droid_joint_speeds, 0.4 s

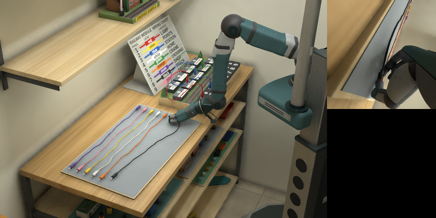R joints -48 62 118 -65 -70, 450 401 832, 85 10 -52, -12 99 0, 2, tips 18 33 106, 18 57 108, 6 43 71. Torso joints 697. Base. Camera -1200 1541 2102, 71 -47 -52, -55 -84 0

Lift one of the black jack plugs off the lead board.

[0.00, -0.04, 0.03, 0.00, -0.01, 1.00, -0.001, 0.005, -0.003, 0.000, -0.006, -0.004, 0.000, 0.000, -0.002, 0.000, 0.000, 0.000, 0.000]
